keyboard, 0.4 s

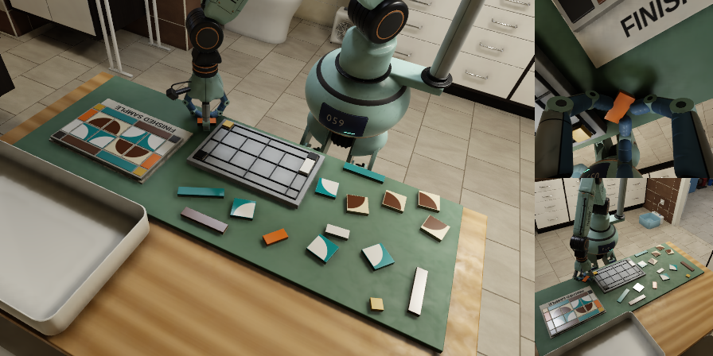R -101 652 816, 0 100 0, -11 0 99, 23, tips 0 -24 133, 13 10 131, -14 10 131. Base. Camera 1516, 7 72 69, 100 -9 0

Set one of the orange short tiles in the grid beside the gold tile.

> r2 x15 middle 0 -1 1
